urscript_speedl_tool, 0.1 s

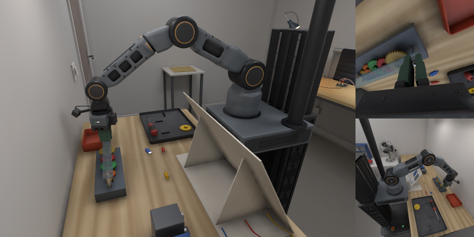R -271 398 682, 1 100 0, -1 0 100, 7. Base. Camera 498, 0 43 90, 100 1 0

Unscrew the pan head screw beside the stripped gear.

speedl(in_tool([0.000, 0.000, 0.000, 0.00, 0.00, 0.00]), a=5)
rq_move(156)
set_base([0.000, 0.000, 0.00])
